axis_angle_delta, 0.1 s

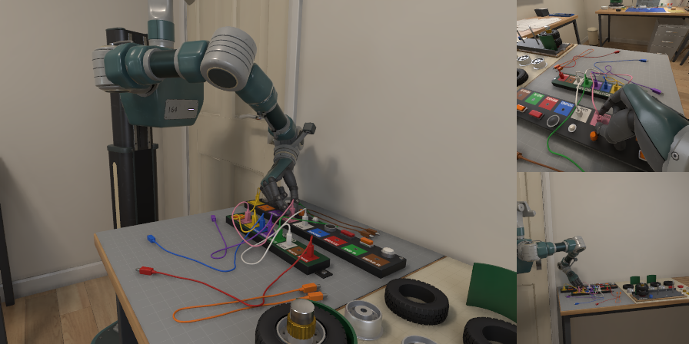R 500 -28 41, 56 -21 -80, -38 -92 -3, 4, tips 12 33 124, 17 60 125, 7 45 63, -10 43 57, -22 41 51. Base. Camera 810 -708 293, -50 84 -21, 86 52 3

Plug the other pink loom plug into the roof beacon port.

position: 0.0 0.0 0.7; gripper: 0.4; thumb: 0.2 0.0 0.0; index: -0.1 0.1 0.0; middle: 0.0 -0.1 0.5; ring: 0.0 -0.2 0.5; little: 0.0 -0.1 0.4
base: 0.0 0.0 0.0
